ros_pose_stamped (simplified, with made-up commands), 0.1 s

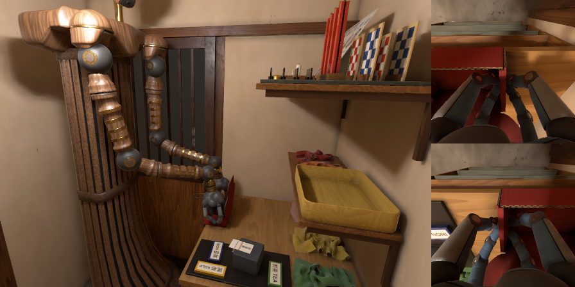R 538 41 861, 21 -3 -98, 69 71 13, 23, tips 0 -19 177, 26 3 174, 3 24 175, -17 -2 176. L 534 249 854, 24 1 -97, -69 71 -17, 11, tips 0 16 177, 14 -1 177, 1 -14 177, -15 2 177. Base. Camera 815 -1073 1624, -25 93 -26, 97 26 2
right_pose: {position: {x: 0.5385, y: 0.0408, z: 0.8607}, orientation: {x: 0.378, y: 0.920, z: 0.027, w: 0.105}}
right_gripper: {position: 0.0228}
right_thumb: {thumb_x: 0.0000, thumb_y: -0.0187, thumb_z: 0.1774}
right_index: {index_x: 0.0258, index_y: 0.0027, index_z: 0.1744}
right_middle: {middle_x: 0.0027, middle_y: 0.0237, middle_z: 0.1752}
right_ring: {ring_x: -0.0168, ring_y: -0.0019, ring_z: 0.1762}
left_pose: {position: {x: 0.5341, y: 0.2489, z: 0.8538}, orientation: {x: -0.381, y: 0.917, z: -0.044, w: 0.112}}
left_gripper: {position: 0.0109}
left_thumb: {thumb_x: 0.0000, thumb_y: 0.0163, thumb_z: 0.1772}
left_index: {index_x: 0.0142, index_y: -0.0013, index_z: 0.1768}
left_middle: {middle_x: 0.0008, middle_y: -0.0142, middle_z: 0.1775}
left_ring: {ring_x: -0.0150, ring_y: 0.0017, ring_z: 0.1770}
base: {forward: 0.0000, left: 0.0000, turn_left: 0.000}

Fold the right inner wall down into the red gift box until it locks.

right_pose: {position: {x: 0.5384, y: 0.0417, z: 0.8607}, orientation: {x: 0.378, y: 0.919, z: 0.025, w: 0.106}}
right_gripper: {position: 0.0000}
right_thumb: {thumb_x: 0.0000, thumb_y: -0.0029, thumb_z: 0.1679}
right_index: {index_x: 0.0158, index_y: -0.0037, index_z: 0.1696}
right_middle: {middle_x: -0.0048, middle_y: 0.0086, middle_z: 0.1677}
right_ring: {ring_x: 0.0030, ring_y: 0.0020, ring_z: 0.1628}
left_pose: {position: {x: 0.5343, y: 0.2473, z: 0.8545}, orientation: {x: -0.381, y: 0.917, z: -0.045, w: 0.112}}
left_gripper: {position: 0.0000}
left_thumb: {thumb_x: 0.0030, thumb_y: -0.0009, thumb_z: 0.1660}
left_index: {index_x: -0.0058, index_y: 0.0135, index_z: 0.1636}
left_middle: {middle_x: -0.0132, middle_y: 0.0098, middle_z: 0.1614}
left_ring: {ring_x: 0.0053, ring_y: -0.0134, ring_z: 0.1637}
